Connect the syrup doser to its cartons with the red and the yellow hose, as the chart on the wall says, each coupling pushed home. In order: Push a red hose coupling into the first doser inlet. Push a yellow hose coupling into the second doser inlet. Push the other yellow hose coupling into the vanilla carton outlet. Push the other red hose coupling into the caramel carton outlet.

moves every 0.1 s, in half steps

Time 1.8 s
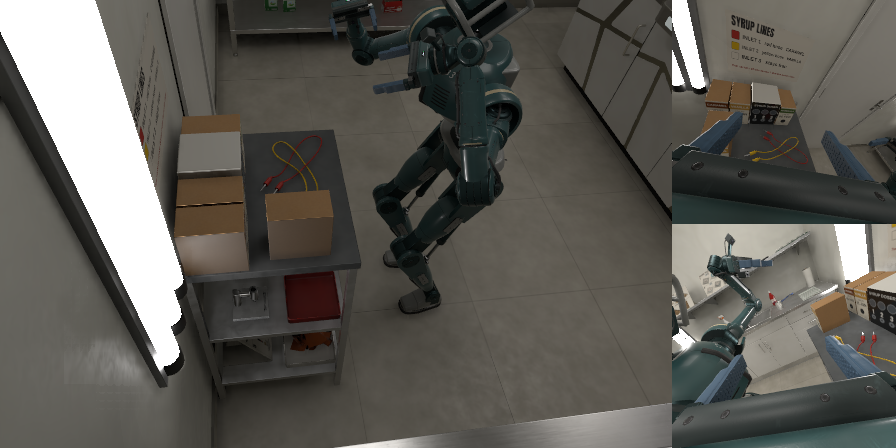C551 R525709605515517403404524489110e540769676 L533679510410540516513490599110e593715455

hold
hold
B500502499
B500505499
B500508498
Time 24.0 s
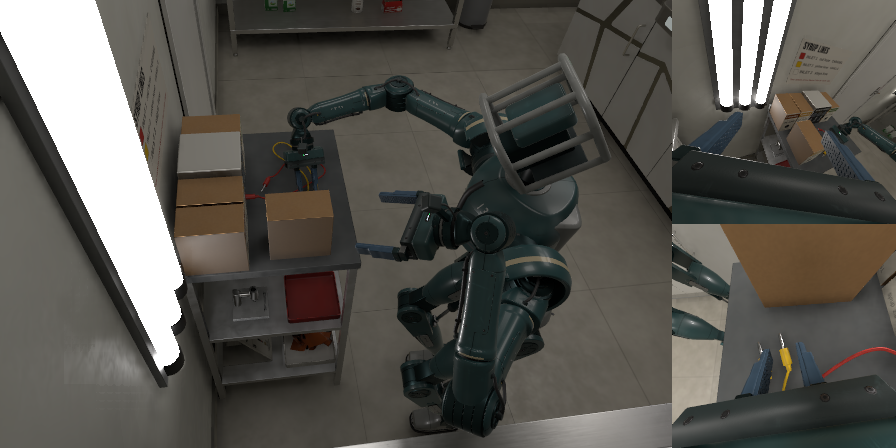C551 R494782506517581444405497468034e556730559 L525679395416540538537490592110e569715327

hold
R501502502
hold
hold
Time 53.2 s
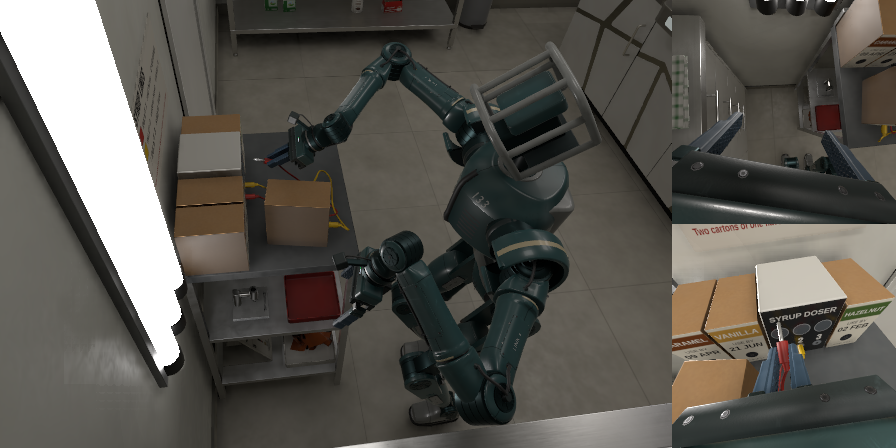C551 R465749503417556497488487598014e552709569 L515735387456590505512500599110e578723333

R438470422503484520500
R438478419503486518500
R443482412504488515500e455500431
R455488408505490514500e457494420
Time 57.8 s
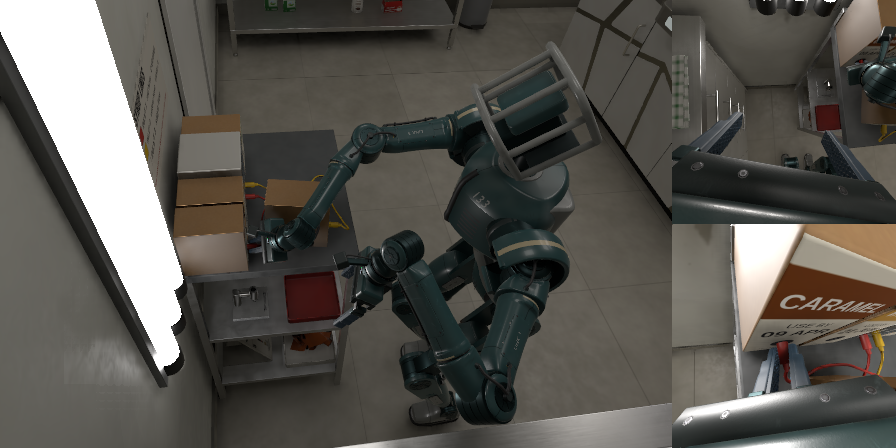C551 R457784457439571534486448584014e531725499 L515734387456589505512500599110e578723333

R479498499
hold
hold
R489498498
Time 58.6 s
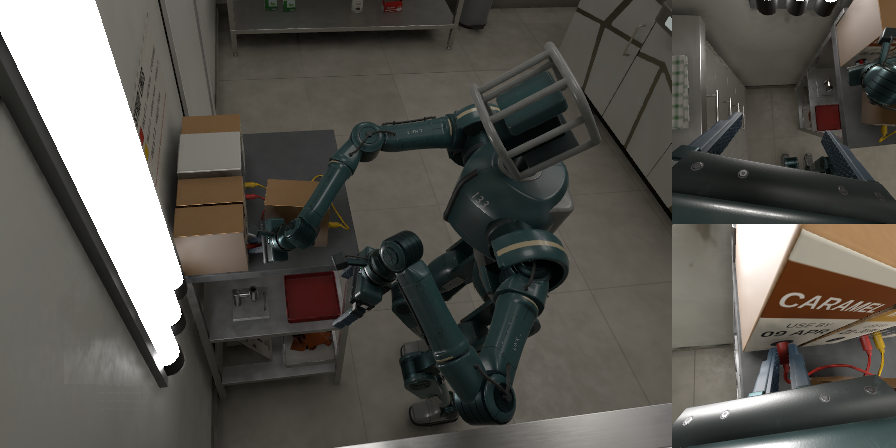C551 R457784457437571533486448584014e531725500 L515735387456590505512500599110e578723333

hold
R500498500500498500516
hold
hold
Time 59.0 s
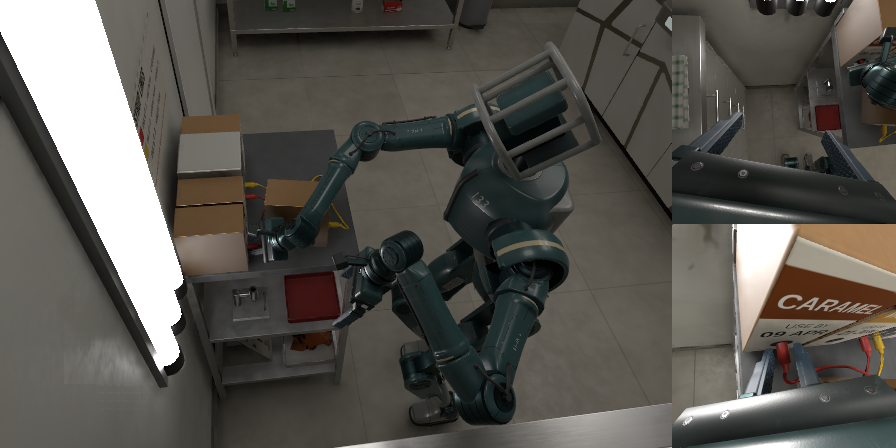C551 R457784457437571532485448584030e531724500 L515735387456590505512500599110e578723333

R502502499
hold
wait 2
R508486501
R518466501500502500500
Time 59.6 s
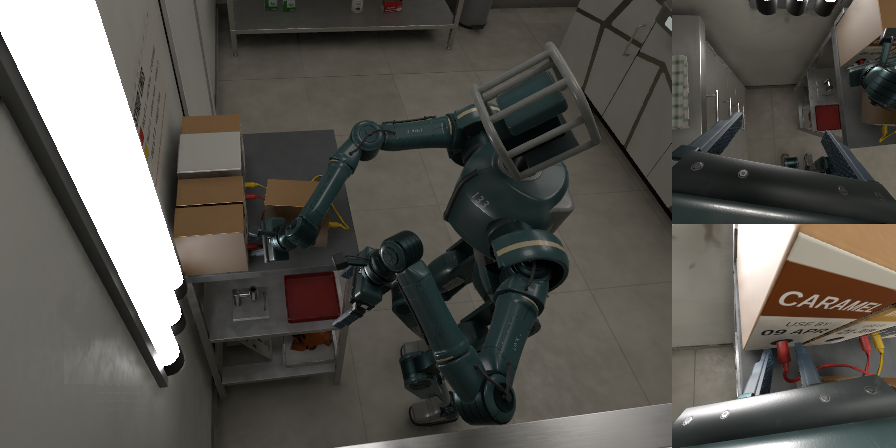C551 R458783457437571532485448584030e530723501 L515735387456590505512500599110e578723333

R528442497498504497500
R536426491495506494500
R542412486490504493500
R546408490486502491540
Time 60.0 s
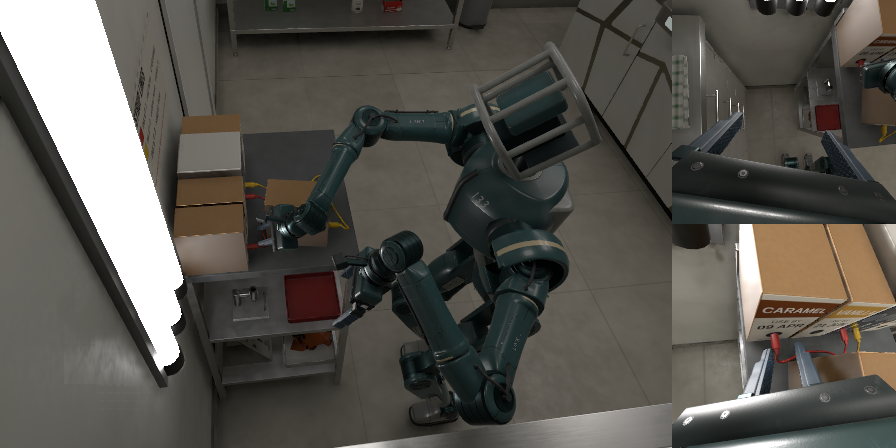C551 R466767455440574530486453587030e531714505 L515735387456590505512500599110e578723333

R549410508486500491540
R549416528483498491540
R549428551481498492538
R546440570483498491500
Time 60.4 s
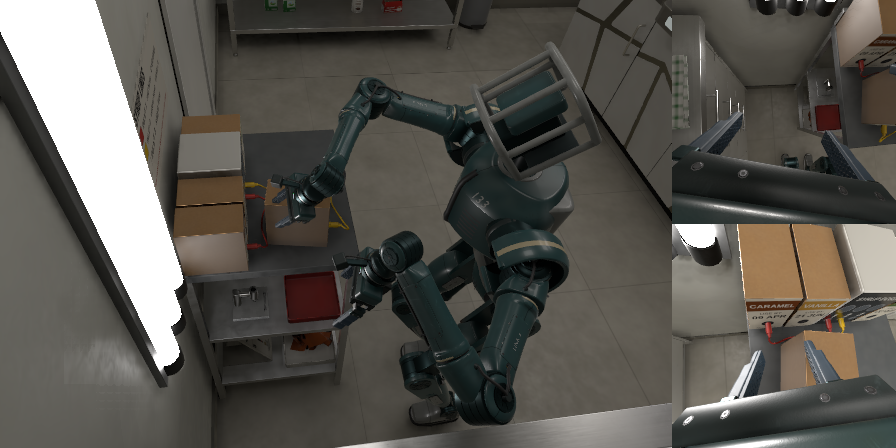C551 R477748460445581519482466592060e532703521 L515735387456590505512500599110e578723333

R543456583486498491500
R540466592486498491500e532484614
R540474598486498491500e540494615
R540480598487498493500
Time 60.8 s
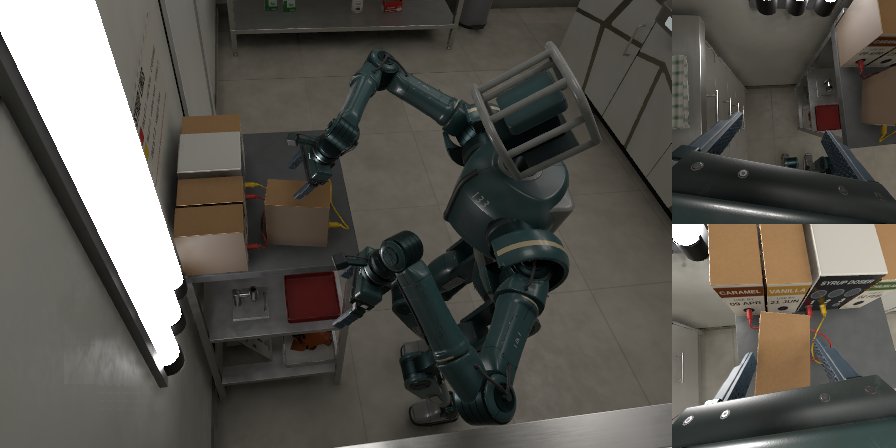C551 R487740480449586509478477595080e539700546 L515735387456590505512500599110e579723333

R540486598488498494500
R541486597488498494500
R544486597487498493500
R544488594488498494500
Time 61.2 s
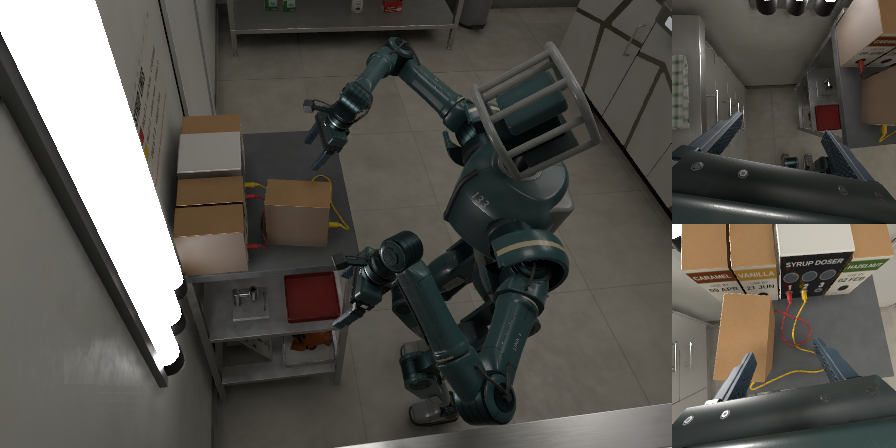C551 R496736501452588499476488596080e553704569 L515735387456590505512500599110e578723333

R541490587489500496500
R538490576489500496500
R529492561492498496500
R520496543495498496500
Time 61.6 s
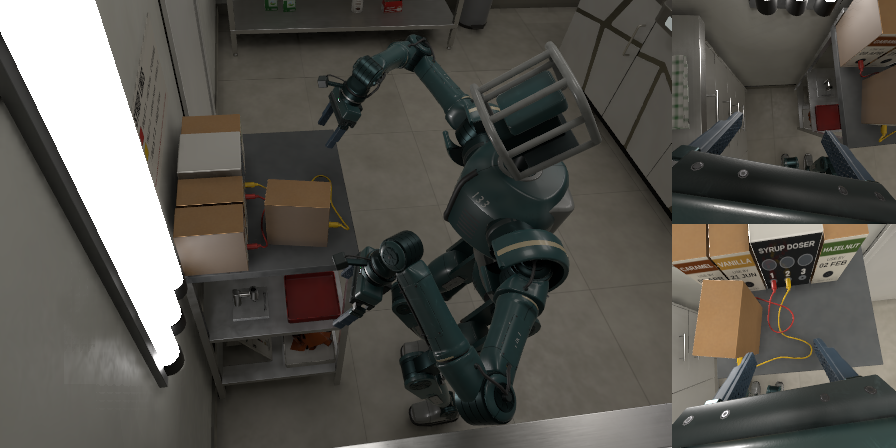C551 R505734518454589491474496597080e568710582 L515735387456590505512500599110e578723333

R510498523
hold
hold
hold
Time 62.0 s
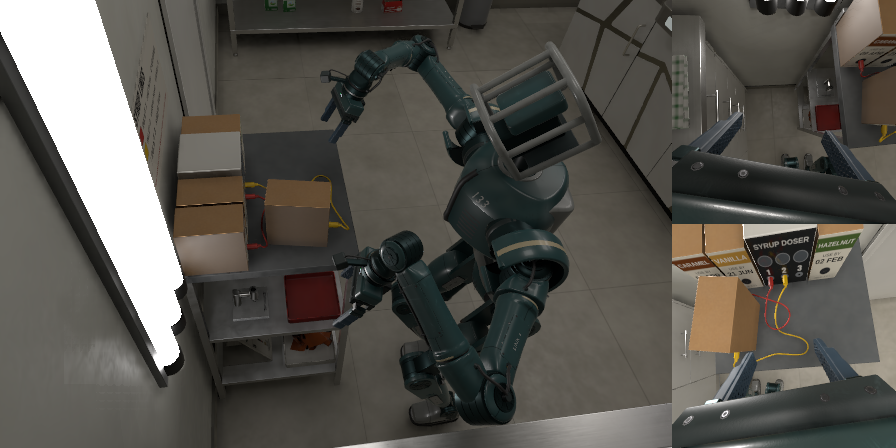C551 R506734521455589490474497596080e571711584 L515735387456590505512500599110e578723333

hold
hold
hold
hold
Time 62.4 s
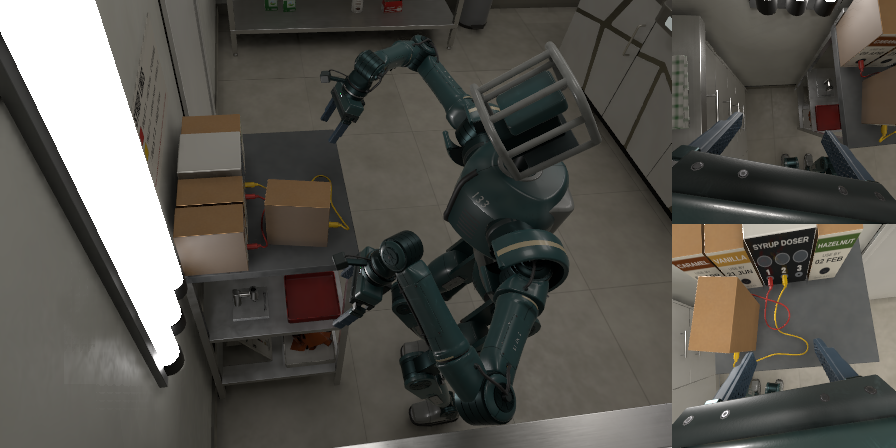C551 R506734521455589490474497597080e571711584 L515735387456590505512500599110e578723333

hold
hold
hold
hold
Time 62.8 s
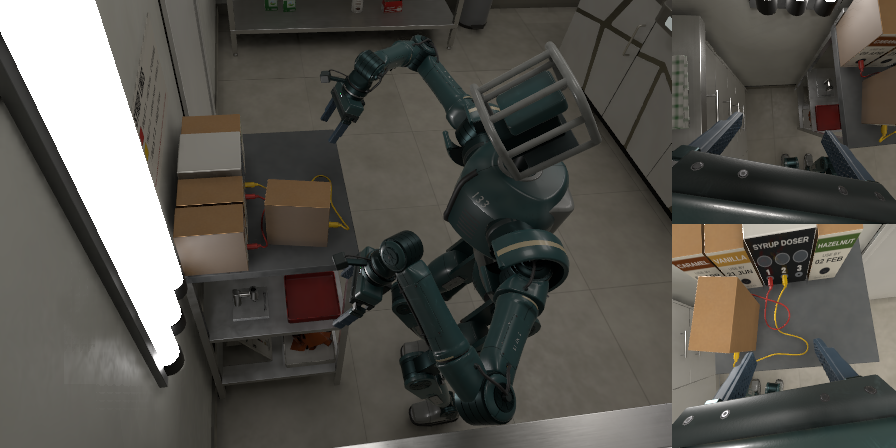C551 R506734521455589490474497597080e571711584 L515735387456590505512500599110e578723333

done
